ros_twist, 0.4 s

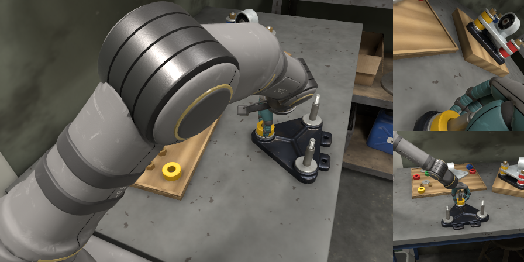R 548 -146 43, 1 0 -100, 93 38 1, 31, tips 14 16 104, 19 59 105, 4 59 105. Base. Camera 12 -246 516, 66 34 -67, 41 -91 -6

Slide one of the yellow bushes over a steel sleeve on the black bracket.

twist: {linear: {x: 0.004, y: 0.001, z: 0.018}, angular: {x: 0.00, y: -0.02, z: 0.00}}
gripper: {position: 0.031}
thumb: {thumb_x: -0.004, thumb_y: -0.091, thumb_z: 0.032}
index: {index_x: 0.005, index_y: 0.051, index_z: 0.015}
middle: {middle_x: 0.000, middle_y: 0.043, middle_z: 0.017}
cmd_vel: {linear: {x: 0.000, y: 0.000}, angular: {z: 0.000}}
